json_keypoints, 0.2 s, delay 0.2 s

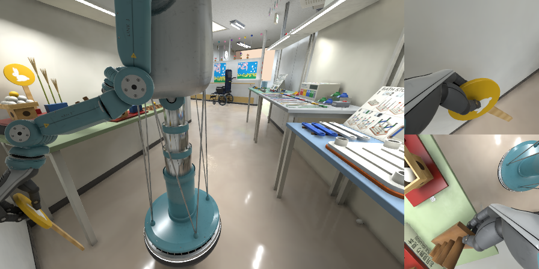R 475 -234 890, 94 -12 -31, -31 7 -95, 6, tips 16 35 124, 24 56 125, 5 57 125. L 381 335 699, -10 -16 -98, -62 -76 19, 3, tips 16 -37 125, 22 -55 126, 4 -56 125. Base. Camera -74 677 1036, -7 -93 -37, -100 8 -1
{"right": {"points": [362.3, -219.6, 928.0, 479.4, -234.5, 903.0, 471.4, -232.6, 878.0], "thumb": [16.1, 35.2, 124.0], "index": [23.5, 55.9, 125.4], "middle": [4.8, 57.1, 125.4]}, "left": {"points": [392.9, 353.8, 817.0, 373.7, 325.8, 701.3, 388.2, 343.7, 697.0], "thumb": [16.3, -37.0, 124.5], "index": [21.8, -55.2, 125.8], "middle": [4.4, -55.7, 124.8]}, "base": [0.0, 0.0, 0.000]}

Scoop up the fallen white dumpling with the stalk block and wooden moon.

{"right": {"points": [390.3, -223.4, 979.0, 502.7, -237.8, 938.2, 494.5, -236.2, 920.0], "thumb": [21.0, 65.3, 109.9], "index": [19.1, 34.3, 115.1], "middle": [5.0, 46.4, 120.0]}, "left": {"points": [392.8, 353.8, 817.3, 374.6, 327.1, 701.3, 387.0, 342.4, 697.6], "thumb": [19.6, -59.1, 115.5], "index": [20.0, -40.2, 118.9], "middle": [4.6, -49.1, 121.5]}}
